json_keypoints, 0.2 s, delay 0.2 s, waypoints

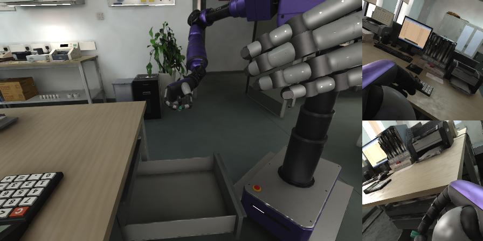R 572 -471 786, 51 72 -46, 83 -56 3, 0, tips 30 63 196, 32 95 198, 11 78 113, -17 74 101, -38 72 92. L 729 31 1095, 6 -87 -49, -100 -3 -7, 168, tips 26 18 216, 37 -182 218, 7 -183 219, -22 -184 213, -49 -181 180. Camera 1131 188 1141, -59 -68 -44, -75 66 -3
{"right": {"points": [510.3, -557.5, 841.4, 563.3, -465.1, 785.3, 579.8, -476.4, 785.9], "thumb": [29.7, 62.7, 195.9], "index": [31.9, 94.9, 198.1], "middle": [11.4, 77.9, 113.1], "ring": [-17.4, 74.0, 100.7], "little": [-38.1, 72.0, 91.6]}, "left": {"points": [722.0, 135.3, 1154.3, 635.3, 28.5, 1088.8, 822.7, 33.6, 1102.0], "thumb": [26.2, 18.5, 216.2], "index": [36.9, -182.3, 218.3], "middle": [7.0, -182.9, 219.3], "ring": [-21.9, -183.9, 212.8], "little": [-49.1, -180.7, 180.0]}}

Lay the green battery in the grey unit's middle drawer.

{"right": {"points": [545.0, -515.2, 777.1, 588.8, -421.6, 715.4, 606.2, -431.5, 715.8], "thumb": [30.5, 66.6, 194.5], "index": [32.2, 93.1, 196.9], "middle": [11.2, 78.1, 113.9], "ring": [-18.1, 73.8, 101.1], "little": [-37.3, 72.0, 91.5]}, "left": {"points": [722.1, 135.2, 1154.2, 635.5, 28.3, 1088.6, 822.9, 33.4, 1102.1]}}
